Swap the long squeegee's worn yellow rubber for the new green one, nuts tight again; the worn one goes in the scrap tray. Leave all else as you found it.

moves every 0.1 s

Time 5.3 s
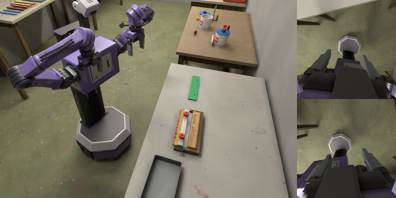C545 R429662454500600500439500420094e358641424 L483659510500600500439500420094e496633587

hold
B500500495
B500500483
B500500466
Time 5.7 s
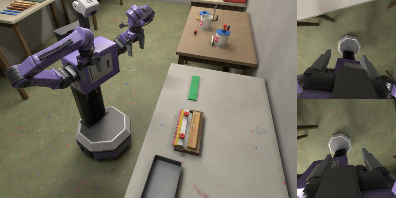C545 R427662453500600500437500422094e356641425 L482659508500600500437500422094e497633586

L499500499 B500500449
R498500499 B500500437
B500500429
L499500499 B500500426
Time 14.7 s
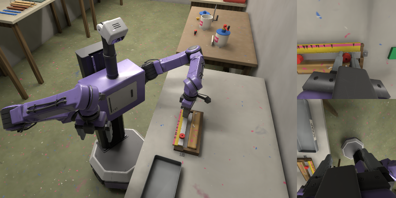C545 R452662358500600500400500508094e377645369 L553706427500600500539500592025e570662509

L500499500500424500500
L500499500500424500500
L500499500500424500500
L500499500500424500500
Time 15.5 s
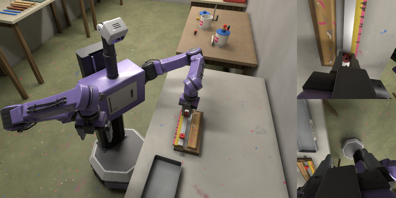C545 R452662358500600500400500508094e377645369 L553706427500600500404500529025e571664508

L500499500500448500500
L500499500500470500500
hold
hold
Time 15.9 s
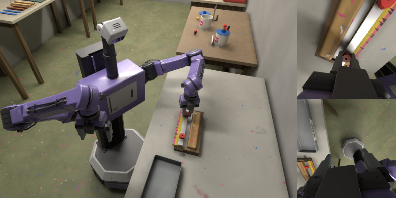C545 R452662358500600500400500508094e377645369 L553706427500600500400500493025e571666507

hold
hold
L500499500500500500511
hold
hold
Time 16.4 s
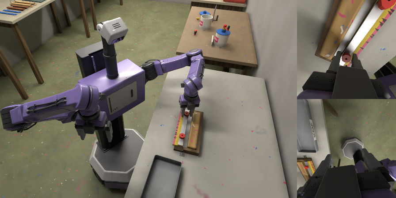C545 R452662358500600500400500508094e377645369 L553706427500600500400500493036e571666507

hold
L500500501500513500500
L500500500500535500500
L500500500500557500500
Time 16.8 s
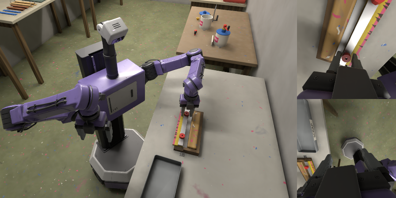C545 R452662358500600500400500508094e377645369 L553706427500600500401500512036e571666507

L500500500500569500500
L500500500500574500500
L500500500500575500500
L500500500500576500500
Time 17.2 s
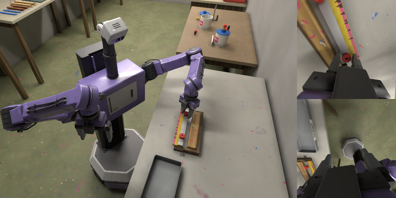C545 R452662358500600500400500508094e377645369 L553706427500600500440500580036e571664508

L500500500500576500500
L500500500500576500500
L500500500499576500500
L500500500499576500500
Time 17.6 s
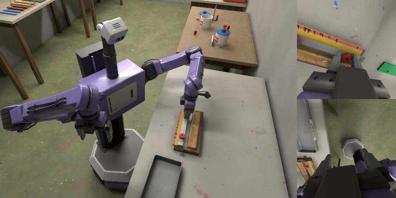C545 R452662358500600500400500508094e377645369 L553706427500600500520500598036e570662508

L500499500499576500500e499498501
L500499500500575499500
L500500500500575499500
L500500500500575499500
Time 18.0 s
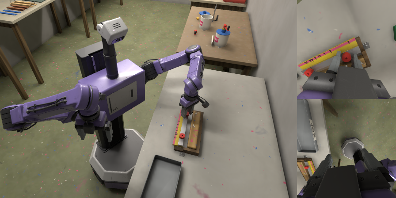C545 R452662358500600500400500508094e377645369 L553706427500600500586500551036e569661509

L500500500500576500500
L500500500500576500500
L500500500500576500500
L500500500500576500500
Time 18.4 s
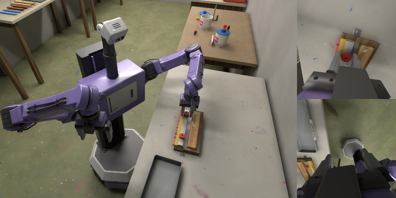C545 R452662358500600500400500508094e377645369 L553706427500600500595500470036e569659509

L500500500500576500500
L500500500500576500500
L500499500500576500500e499498500
L500500501500576500500
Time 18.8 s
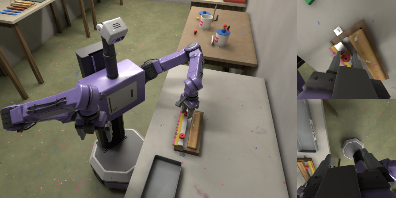C545 R452662358500600500400500508094e377645369 L553706427500600500551500414036e568658509

L500500500500576500500
L500500500500575499500
L500500500500575499500
L500499500500563499500
